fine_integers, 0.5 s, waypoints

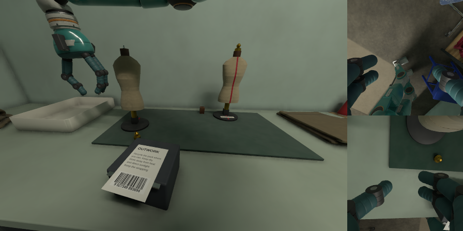R 584 -193 986, -7 -8 -99, -76 -65 10, 34, tips 0 -26 145, 12 25 147, -12 25 146. L 245 500 1061, -1 0 -100, 91 -42 -1, 73, tips 0 46 145, 12 -44 147, -12 -44 147. Base. Head -52 24. Camera 165 -72 1055, 57 -72 -40, -78 -62 0
58403,-19319,98609,27619,-12723,-478,3412,0,-2592,14537,1152,2541,14671,-1151,2518,14649,24549,50023,106060,-26464,-16882,114,7307,0,4582,14544,1151,-4438,14660,-1151,-4432,14680,0,0,0,-8991,4148

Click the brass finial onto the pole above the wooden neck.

53609,-20659,90845,29744,-3900,-209,3422,0,-2621,14544,1152,2534,14677,-1152,2508,14656,24522,49984,106076,-26492,-16860,128,7273,0,4552,14543,1151,-4403,14659,-1151,-4467,14679,0,2,0,-8988,4148
